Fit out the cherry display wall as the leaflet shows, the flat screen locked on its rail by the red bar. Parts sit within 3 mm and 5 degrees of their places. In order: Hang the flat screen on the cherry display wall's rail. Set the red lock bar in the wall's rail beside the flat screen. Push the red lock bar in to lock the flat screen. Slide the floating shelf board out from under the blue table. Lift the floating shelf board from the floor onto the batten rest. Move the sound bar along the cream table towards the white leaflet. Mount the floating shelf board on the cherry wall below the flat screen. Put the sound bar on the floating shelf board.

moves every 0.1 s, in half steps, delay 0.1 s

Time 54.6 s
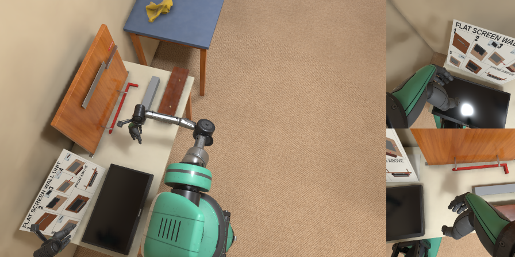C569 R421840367514578439441556557047t515516624i521578625m504578625r488579622l473581609e511810367 L357818254534577553574443535048t515485625i521422625m504421626r488421622l473419609e410772165

R511564438469536478500 L496616442522462471500
R506566433467536479500 L494620446522462471500e525550474
R500566426467538479500 L495622448522462471500e521550483
R499564427471534480500 L494614454521464473500
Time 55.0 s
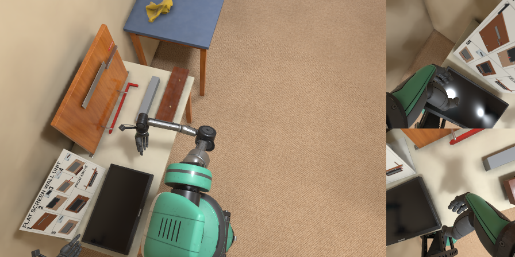C569 R424855353505557418470579553047t515516624i521578625m504578625r488579622l473581609e513818361 L356845241531556577545420540048t515485625i521422625m504421626r488421622l473419609e416784157

R497560431473530481500 L494604460519468475500
R496544446481524486500 L494578473515476483500
R498530464488516490500 L498552482508486488500
R500516480493508495500 L498526492505492495500
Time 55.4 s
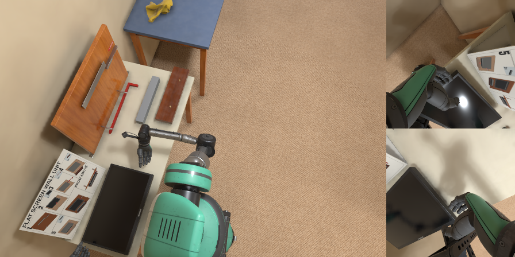C569 R423866338492540409492591541047t515516624i521578625m504578625r488579622l473581609e513825354 L355866233521539590520409535048t515485625i521422625m504421626r488421622l473419609e419794156

hold
hold
L500498500
hold
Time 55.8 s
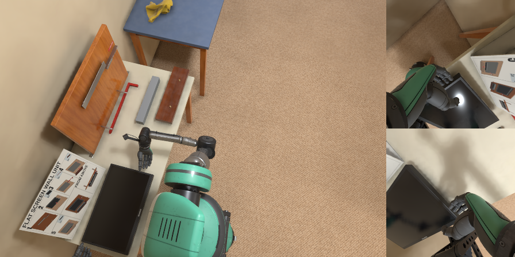C569 R423868335489537408495592538047t515516624i521578625m504578625r488579622l473581609e514826353 L355869233518537591517407534048t515485625i521422625m504421626r488421622l473419609e420796157

R497500503 L500500500
R491502506 L500504498
R486512509 L500516498498500498500
R484526510 L498532498
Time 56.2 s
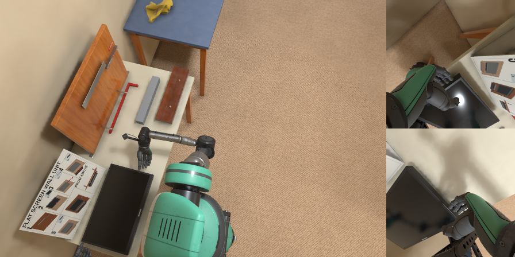C569 R422868336489537408495592538047t515516624i521578625m504578625r488579622l473581609e513826353 L354870232518537591517408534048t515485625i521422625m504421626r488421622l473419609e420796157

R489542504 L498546500
R494550499 L501550504
R496544491 L504544509
R496530480 L506530517500500500500
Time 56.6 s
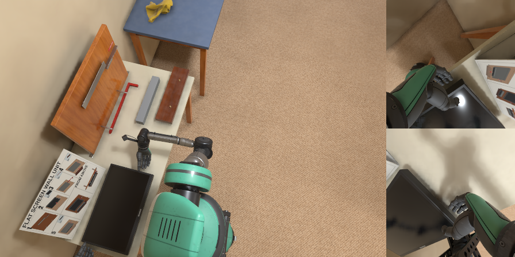C569 R419877337489537408495592538047t515516624i521578625m504578625r488579622l473581609e509828352 L354879233519537591516408535048t515485625i521422625m504421626r488421622l473419609e419801161

R494516473 L508516527
R492506471 L509506531
R492500473 L508500529
R495498478 L505500522m500499499
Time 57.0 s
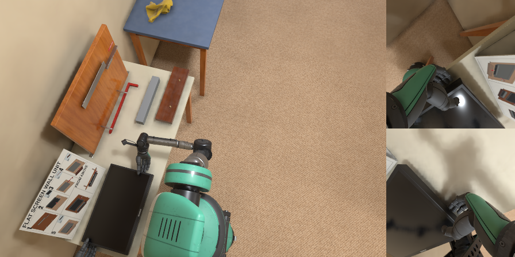C569 R418881331489537408495592538048t515516624i521580625m504578625r488579622l473581609e508830350 L356882238519537591516408535048t515485625i521422625m504422626r488421622l473419609e418803164

R497498486i500498500 L503500512
hold
Ri500497500
hold
Ri500498500m500500501r500499500 Lt500499500m500499501
Rt500505500i500499500r500495500l500495500 Lt500495500i500505500m500504501r500505500l500505500
Ri501500500
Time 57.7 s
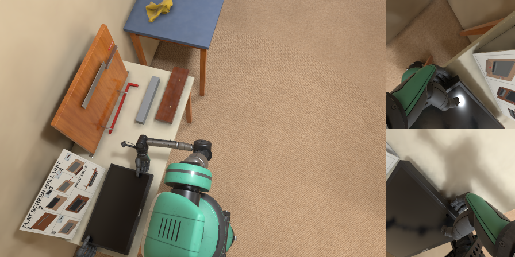C569 R417881329489538408495592538049t515515624i521580625m504579625r488579622l473581609e508831349 L356882240519538591516408535048t515485625i521422625m504422625r488421622l473419609e418803165

Ri500499500m500500499r500499500 Lt500495500m500505500r500505500l500505500
Rt500504500i500499500m500500499r500501500l500495500 Lt500495500i500504500m500505500r500505500l500505500
Ri499500500 Lt500496500i500504500m500505500r500505500l500505500
Rt500503500l500495500 Lt500496500i500504500m500505500r500505500l500505500
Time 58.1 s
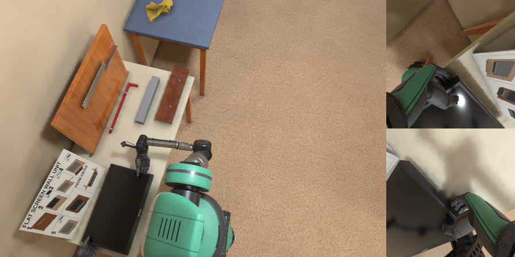C569 R417881329489537408495592538045t515520624i521580625m504579625r487578622l473576609e508831349 L356883240519538591516408535038t515480625i521427625m504427625r488426622l473424609e418803165

Rt500503500l500495500 Lt500495500i500504500m500505500r500505500l500505500
Rl500495500 Lt500495500i500499500m500506500r500505500l500505500
Rt500503500l500495500 Lt500495500m500500499r500505500l500502500
Ri501500500l500495500 Lt501491498i500505499m500503499r500502499
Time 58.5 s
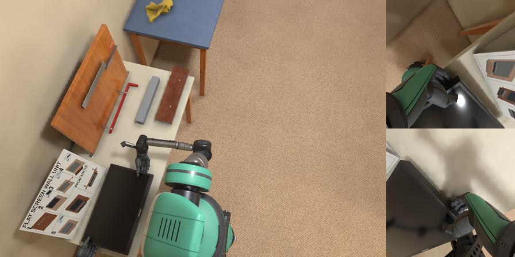C569 R417881329489537408495592538041t515524624i520581625m504580625r487579622l472569609e508831349 L356883240519538591516408535028t515475625i521430625m504433626r488432622l472431609e418803165

Rt500503500l500495500 Lt502477492i500513497m500507497r500504499l500502500
Rl500495500 Lt504465485i499519495m500511496r500506498
Rt499503500l500495500 Lt504464484i499519494m500512495
Rl500495500 Li499520494m500513495l501504499
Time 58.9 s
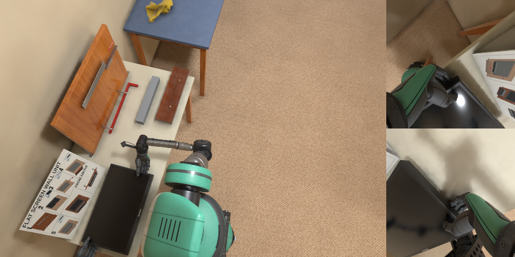C569 R417881329489537408495592538039t516527624i521581625m504580625r487579622l472563609e508831349 L356883240519537591517408534025t515472624i521431625m504433626r487433622l472430609e418803165

Rt500503500l500494500 Lr501507498
Rt500503500l501494500
Rl501493499
Rt500502500l501495499
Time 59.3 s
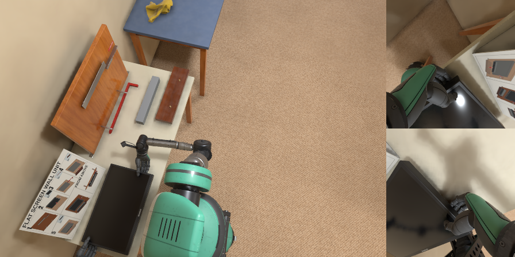C569 R417881329489538408495592538036t515529624i521581625m504580625r487579622l472559610e508831349 L356883240519537591517408534024t515471624i521432625m503433625r487433622l472431609e418803165

Rt500502500
Rt500502500
Rt500502500
Rt500502500
Rt500502500
Rt500502500
Rt500502500
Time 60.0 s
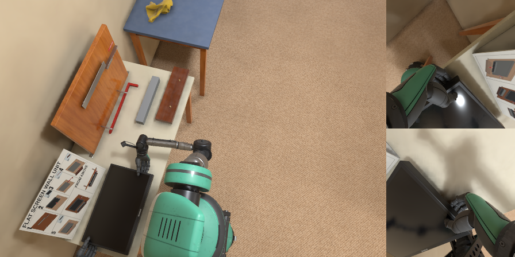C569 R417881330490538408495592538030t515535624i521581625m504580625r487579622l471556610e508830349 L356883240519537591517407534024t515471624i521432625m503433625r487433622l472431609e418803165

Rt500502500
Rt500502500 Lt503465485l500503500
Rt500499500l501499500
Rt501512495i499492499m500496499r500498499l501521500
Rt503525489i499484498m500492499r500496499
Rt504533483i499479496m500489498r500494499
Rt503527487i500483497m500491498
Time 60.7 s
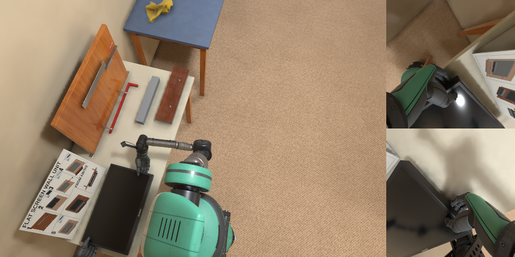C569 R417881329489538408495592538026t516538623i521579625m504579625r487578621l471571610e508831349 L356883240519537591517407534024t515471624i521432625m503433625r487433622l472431609e418803165

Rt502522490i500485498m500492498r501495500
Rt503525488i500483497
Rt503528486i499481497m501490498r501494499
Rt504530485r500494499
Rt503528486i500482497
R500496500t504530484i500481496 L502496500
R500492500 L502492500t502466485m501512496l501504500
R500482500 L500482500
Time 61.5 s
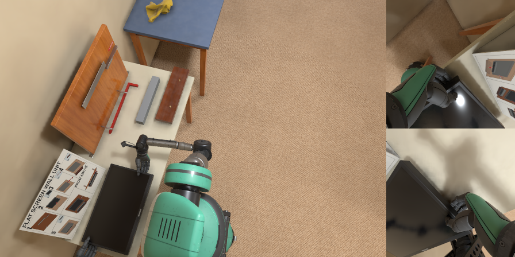C569 R417880329489537408495592538024t516539623i521579625m504578625r487578622l472576610e508831349 L356883240519537591517407534024t515471624i521432625m503433625r487433622l472431609e418803165

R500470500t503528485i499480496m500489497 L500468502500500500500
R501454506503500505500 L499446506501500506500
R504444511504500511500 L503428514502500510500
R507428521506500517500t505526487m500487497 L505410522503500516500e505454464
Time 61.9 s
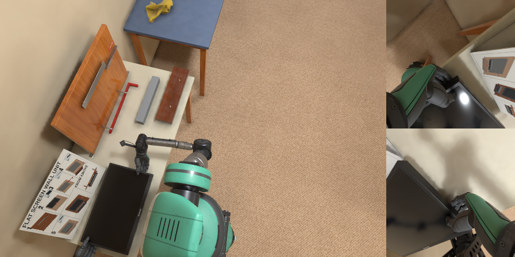C569 R417876330489538408494592539024t514541622i521580625m504580625r487580622l472576610e509830350 L356878241519537591518408534024t514471624i521431625m504432626r487431622l472429610e418801162

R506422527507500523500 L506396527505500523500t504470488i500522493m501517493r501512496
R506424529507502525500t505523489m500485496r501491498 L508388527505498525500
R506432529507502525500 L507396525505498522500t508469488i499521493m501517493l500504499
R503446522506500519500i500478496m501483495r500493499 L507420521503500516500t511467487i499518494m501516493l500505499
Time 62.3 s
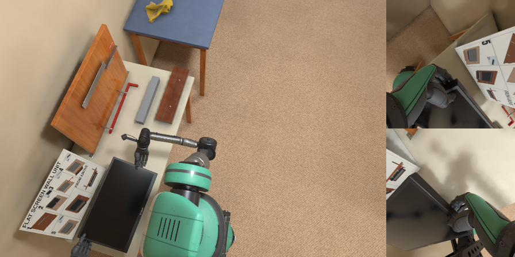C569 R417864334484539410482589542023t514543621i521580625m504581626r487582622l472576610e516827351 L357861245514535592531410530024t510470623i521432626m504430627r487428623l473429610e420792154

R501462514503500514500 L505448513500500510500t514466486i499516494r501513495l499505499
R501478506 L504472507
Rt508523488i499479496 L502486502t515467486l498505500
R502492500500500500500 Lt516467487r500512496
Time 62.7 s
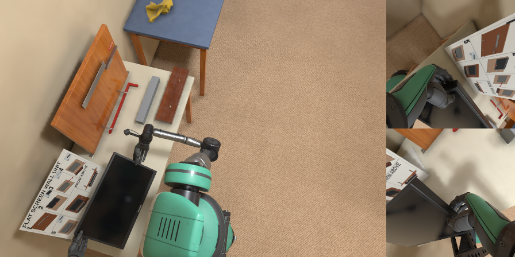C569 R418855338478540411470584545023t512543622i521579625m504582626r487580621l472576610e519826350 L357846249509532594542413526024t508471623i522433625m504431627r488426623l473425609e422789150

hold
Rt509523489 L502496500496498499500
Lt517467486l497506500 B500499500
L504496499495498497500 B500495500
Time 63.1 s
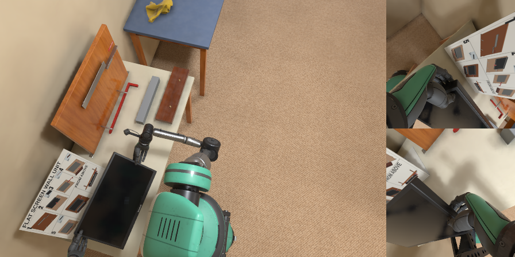C569 R418854338479540411470584545023t513543622i521579625m504582626r487580621l472576610e519826350 L357846249510532594543413525024t508471623i522433625m504431627r487426623l473425609e422789150

Lt518467486l496506500 B499490500
B498484501
Rt509522489m500482495 B498479501
Lt519467486i498518494l497507499 B498474501
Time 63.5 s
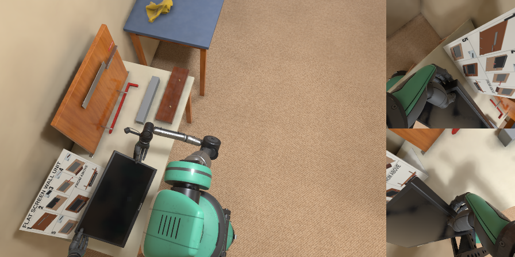C569 R418854342479540411470584545023t513543622i521580625m504582626r487579621l472576610e520826354 L358847252510532594543413525024t510471623i522433625m504431627r487426622l472426610e423789154

B497469501
B497464501
B497460501
B496457501
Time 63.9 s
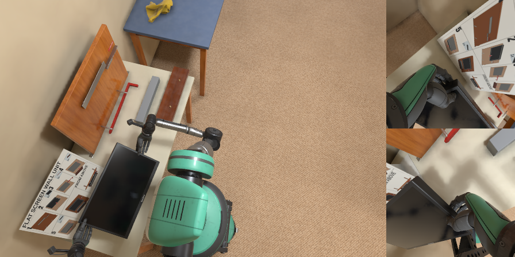C569 R421854352479540411470584545023t514543622i521580625m504582626r487579621l472576610e522826366 L361847262509533594543414526024t511471623i521432625m504431627r487427622l471427609e427789166

B496453502
B496450502
Rt509521489 B495447502
B495444501
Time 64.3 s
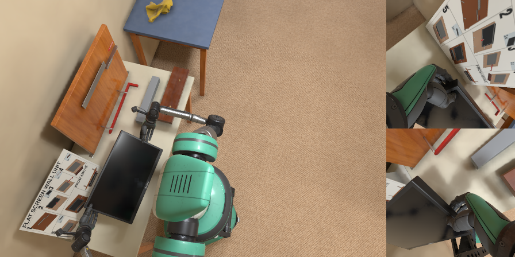C569 R426854372479540411470584544023t514543622i521580625m504582626r487579621l472576610e526826385 L366846283509533594543414526024t511471623i521432625m504431627r487427622l471427609e432789184

B495442502
B495440502
B494439502
B495439501
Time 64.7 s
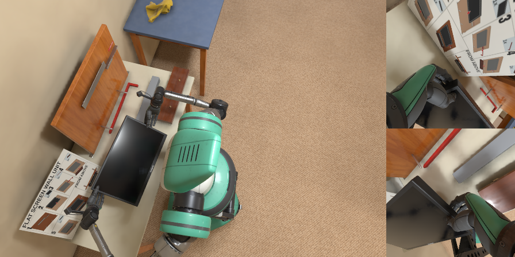C569 R430854393480540410469584544023t515543622i521580626m504582626r487579621l472576610e532826409 L371846303508533594543414526024t511471623i521432625m504431627r487427622l471427609e438789208

B495439502
Rt509520490m500482494 B495439502
B494440502
B495441502
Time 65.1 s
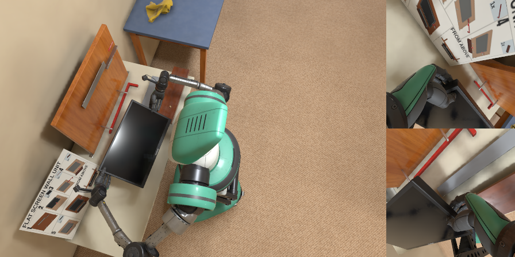C569 R436854421480540410469584544023t515543622i521580626m504582626r487579621l472576610e537826434 L378846330508533594543414527024t511471623i521432625m504431627r487427622l471427609e444789232

Lm500517493r500510497l499507500 B495443502
B495445502
B495448501
B496450501
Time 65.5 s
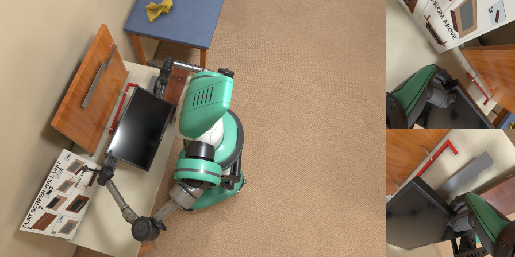C569 R442855444481539410469584544023t515543622i521580625m503582626r487578621l472576610e542826458 L383846353507533594543414527024t511471623i521432625m504431627r487427622l471428609e451789256

B496454501
B496458502
B496462502
B497466501
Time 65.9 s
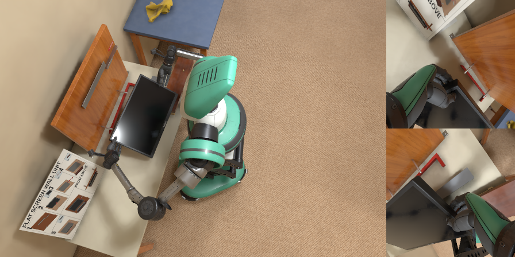C569 R446855463481539410469584543023t515543622i521580626m503582626r487578621l472576610e546826477 L388846372507533594543414527024t511471623i521432625m504431627r487427622l471428609e455789274

B498470500
B498475500
B498481501
B499486501
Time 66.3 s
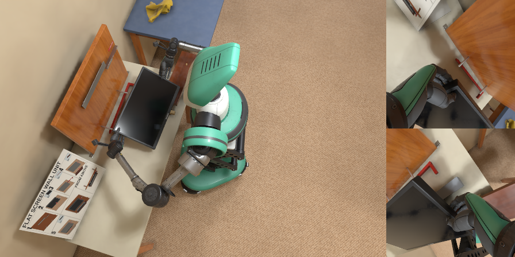C569 R448855475481539410469584543023t515543622i521580626m503582626r487578621l472576610e549826490 L390846384507533594543414527024t511471623i521432625m504431627r487427622l471428609e458789287

B499491501
hold
hold
Rt508520491i500478495
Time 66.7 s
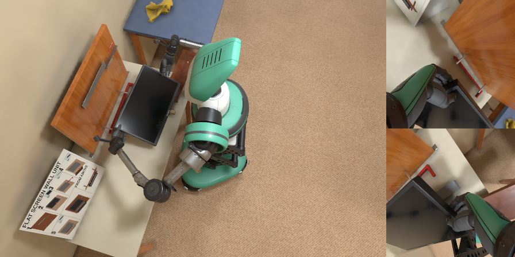C569 R449855479482539410468584543023t515543622i521580626m503582626r487578621l472576610e550826494 L392846388507533594543414528024t512471623i521432625m504431627r487427622l471428609e460789291

L502494498
hold
hold
hold
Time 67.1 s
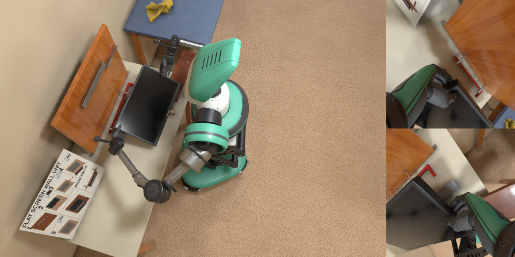C569 R449854479482540410468584544023t515543622i521580625m503581626r487578621l472576610e550826494 L391847388507533594543414527024t512471623i521432625m504431627r487427622l471428609e460789291

Lt517466485m500517492l501506499
hold
hold
R502494502500500500500 L504494497500500500500 E499492
Ll501504500 E496468
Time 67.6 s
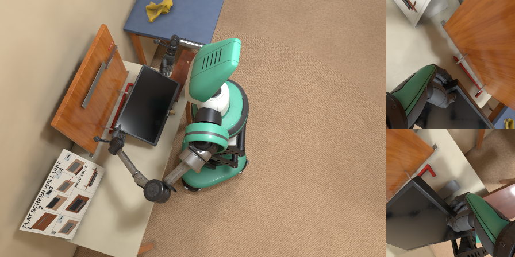C569 R449854479482539410468584543023t515543622i521579625m503581626r487578621l472576610e550826494 L391846388507533594543414527024t512471623i521432625m503431626r487427622l471429609e460789291

E493436
R504494499 E491408
E490398
E491411
